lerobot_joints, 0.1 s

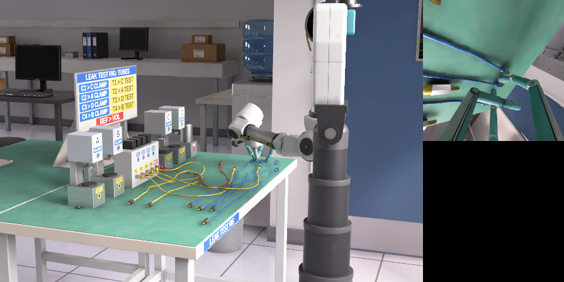R joints 0 -2 36 99 -39 -76 62, 282 -651 6, -7 -67 -74, -7 -74 67, 49, tips 0 53 154, 17 9 199, -17 10 199. Torso joints 467. Base. Camera -22 1854 562, 20 -96 -18, -98 -20 0
{"j1.pos": 0.3, "j2.pos": -2.3, "j3.pos": 35.9, "j4.pos": 98.6, "j5.pos": -38.7, "j6.pos": -75.8, "j7.pos": 61.6, "grip.pos": 28, "thumb_x.pos": 0.0, "thumb_y.pos": 53.1, "thumb_z.pos": 154.2, "index_x.pos": 17.1, "index_y.pos": 9.5, "index_z.pos": 199.3, "middle_x.pos": -17.3, "middle_y.pos": 10.0, "middle_z.pos": 199.4, "t1.pos": 467.1, "forward.pos": 0.0, "left.pos": 0.0, "turn_left.pos": 0.0}

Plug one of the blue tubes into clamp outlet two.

{"j1.pos": 0.3, "j2.pos": -2.3, "j3.pos": 35.9, "j4.pos": 98.5, "j5.pos": -38.7, "j6.pos": -75.7, "j7.pos": 61.7, "grip.pos": 24, "thumb_x.pos": 0.0, "thumb_y.pos": 53.1, "thumb_z.pos": 154.1, "index_x.pos": 9.1, "index_y.pos": 5.5, "index_z.pos": 198.3, "middle_x.pos": -9.3, "middle_y.pos": 5.0, "middle_z.pos": 198.4, "t1.pos": 467.1, "forward.pos": 0.0, "left.pos": 0.0, "turn_left.pos": 0.0}
